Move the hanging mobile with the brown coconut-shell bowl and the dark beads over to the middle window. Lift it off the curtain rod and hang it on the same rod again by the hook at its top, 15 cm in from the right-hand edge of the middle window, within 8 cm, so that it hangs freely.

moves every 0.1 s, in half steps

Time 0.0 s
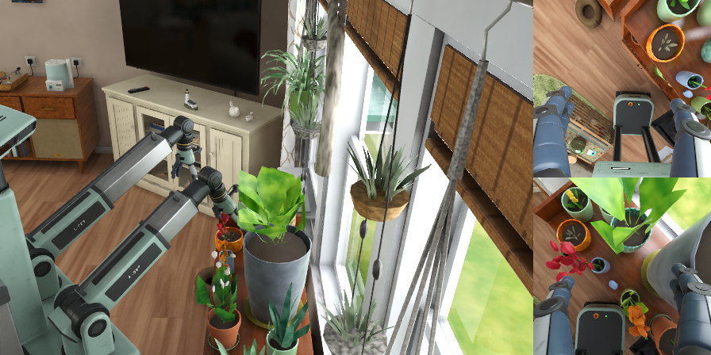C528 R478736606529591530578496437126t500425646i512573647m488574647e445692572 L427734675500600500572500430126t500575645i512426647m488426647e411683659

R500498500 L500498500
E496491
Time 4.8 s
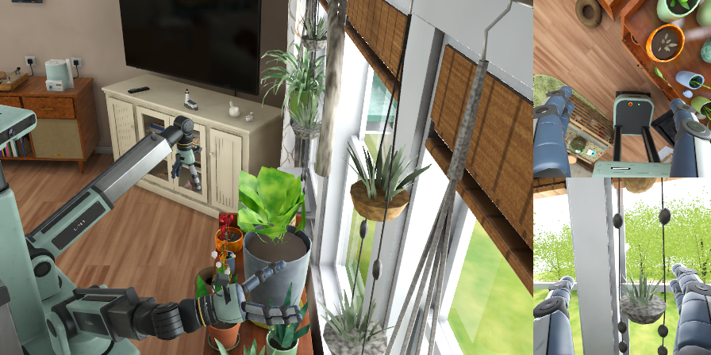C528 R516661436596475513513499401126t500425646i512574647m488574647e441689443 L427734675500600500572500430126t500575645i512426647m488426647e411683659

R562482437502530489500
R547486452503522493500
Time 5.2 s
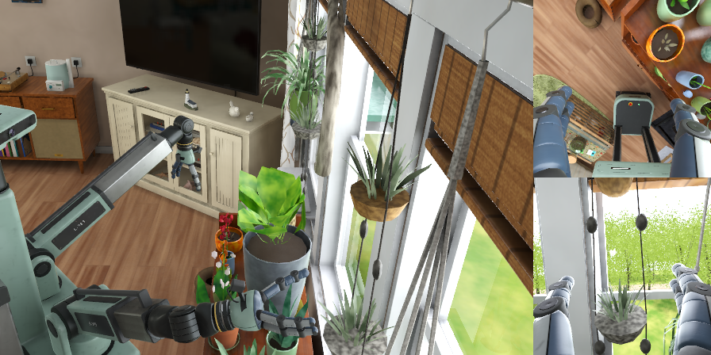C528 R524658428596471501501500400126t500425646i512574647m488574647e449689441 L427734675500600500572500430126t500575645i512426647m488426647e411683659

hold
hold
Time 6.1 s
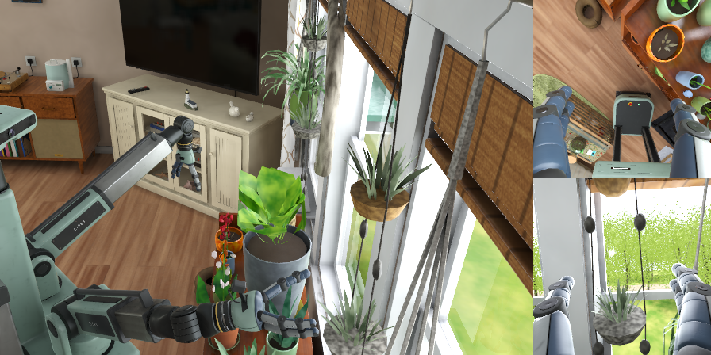C528 R524659428596471500500500400126t500425646i512574647m488574647e449689442 L427734675500600500572500430126t500575645i512426647m488426647e411683659

R498470502e500472500 L500474500e500474500
R498456502e500458500 L500458502e500458500
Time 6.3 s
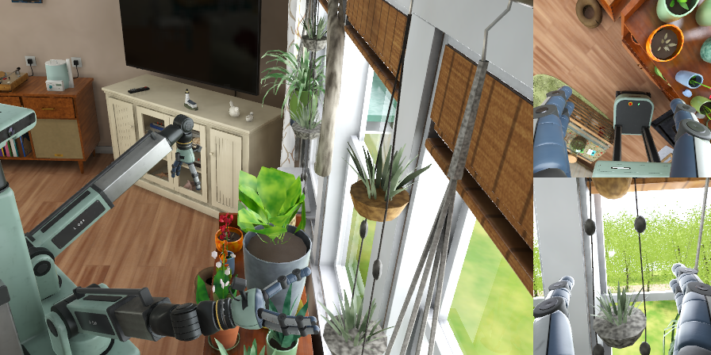C528 R524657428596471500500500400126t500425646i512574647m488574647e449687442 L427732675500600500572500430126t500575645i512426647m488426647e411681658

R498444500e500446500 L500446502e500446500
R500434500e500436498 L498434502e500436500
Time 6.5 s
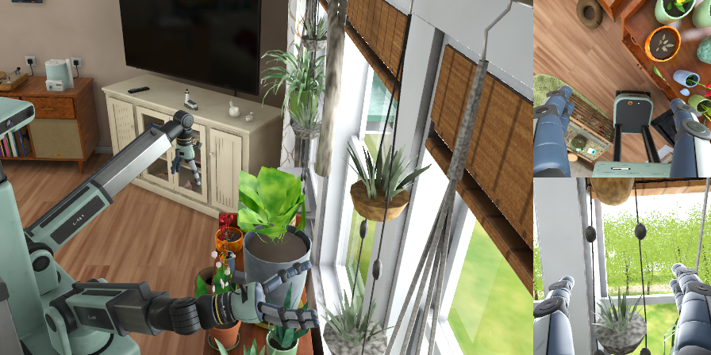C528 R524652428596470500500500400126t500425646i512574647m488574647e449682442 L427727675500600500572500430126t500575645i512426647m488426647e411676659

R500428500e500430498 L498428500e500430500
R498432502e500434500 L498432500e500436500
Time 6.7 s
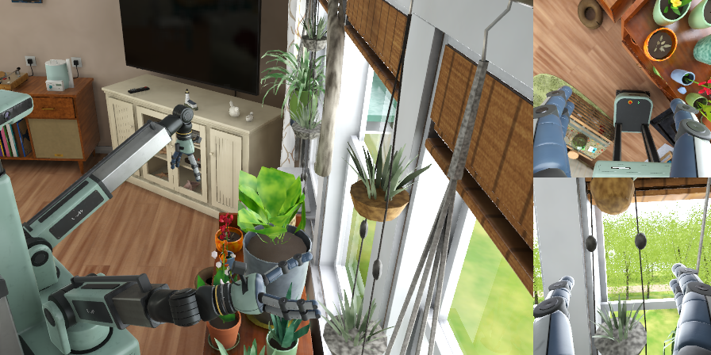C528 R524646428596471500500500400126t500425646i512574647m488574647e449676441 L427721675500600500572500430126t500575645i512426647m488426647e411670659

R498436502e500438500 L500438500e500440500
R498440502e500442500 L500442502e500442500
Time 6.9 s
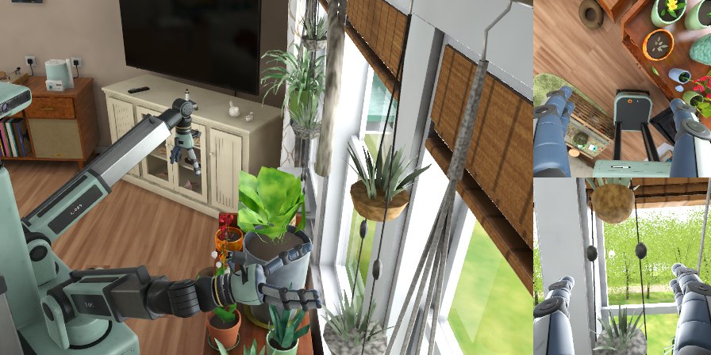C528 R524640428596471500500500400126t500425646i512574647m488574647e449671441 L426715675500600500572500430126t500575645i512426647m488426647e411665659

R500442502e500444500 L500444502e500444500
R500446502e500448500 L500448502e500448500
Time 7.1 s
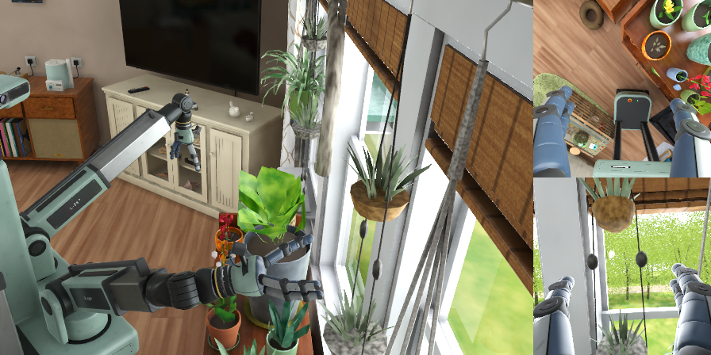C528 R524635428596471500500500400126t500425646i512574647m488574647e449666441 L427710675500600500572500430126t500575645i512426647m488426647e411660659

R498450502e500450500 L498450502e500452500
R498448502e500448500 L498448500e500450500
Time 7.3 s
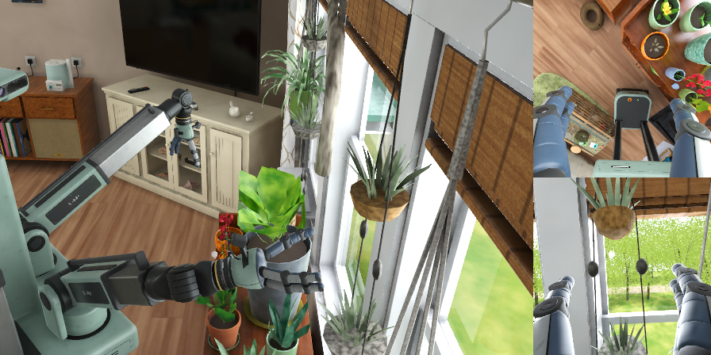C528 R524631428596471500500500400126t500425646i512574647m488574647e449661442 L427706675500600500572500430126t500575645i512426647m488426647e411655659

R498444500e500446500 L498446500e500446500
R500446500e500446500 L500448500e500448500
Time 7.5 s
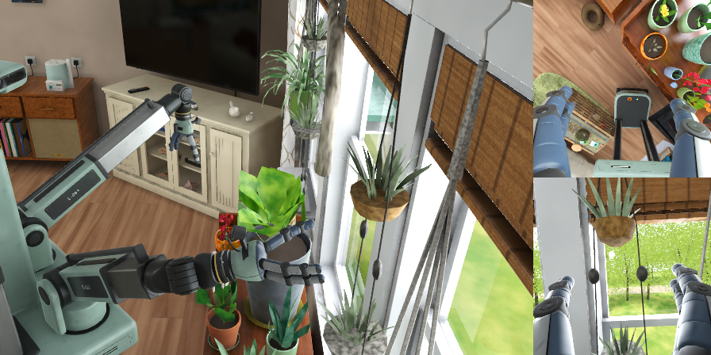C528 R524626428596471500500500400126t500425646i512574647m488574647e449657442 L426701675500600500572500430126t500575645i512426647m488426647e411651659

R500454500e500452500 L500456502e500456500
R500466502e498466500 L500468502e500466500
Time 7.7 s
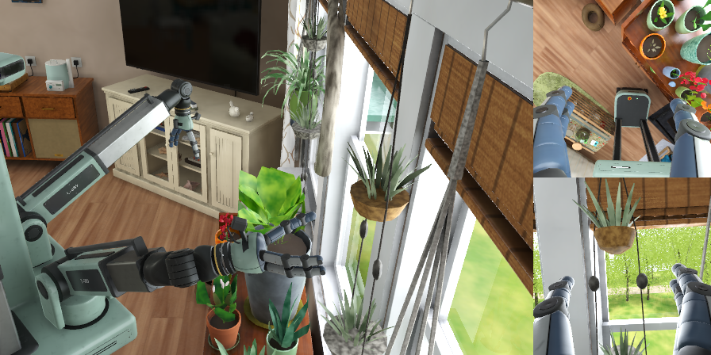C528 R524622428596471500500500400126t500425646i512574647m488574647e449652441 L427697675500600500572500430126t500575645i512426647m488426647e411646659

hold
R498492502
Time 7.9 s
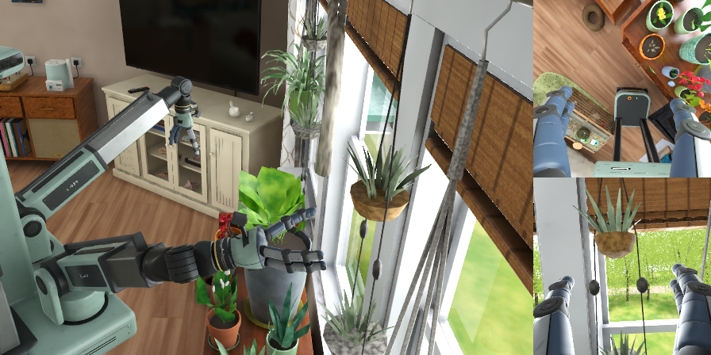C528 R524620428596471500500500400126t500425646i512574647m488574647e449650442 L427695675500600500572500430126t500575645i512426647m488426647e411644659

hold
hold
hold
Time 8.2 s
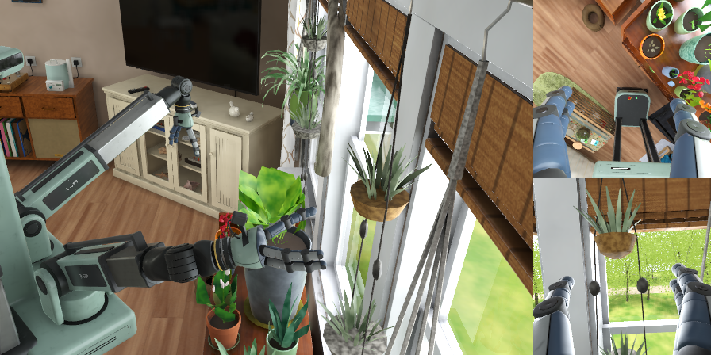C528 R524620428596471500500500400126t500425646i512574647m488574647e449650442 L427695675500600500572500430126t500575645i512426647m488426647e411644659

hold
R519490505
R542480507
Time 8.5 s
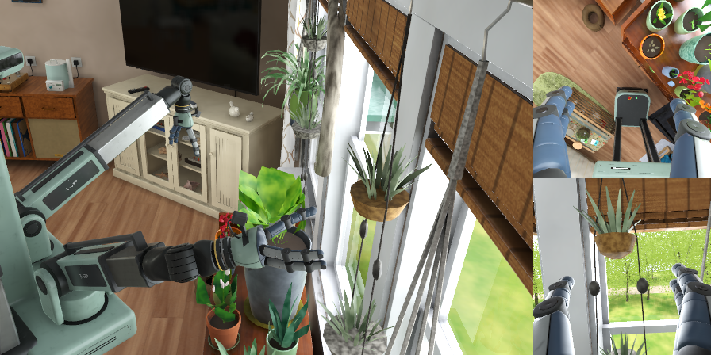C528 R525619428596470500500500400126t500425646i512574647m488574647e450650442 L427695675500600500572500430126t500575645i512426647m488426647e411644659

R567466515
R585458520500498500500
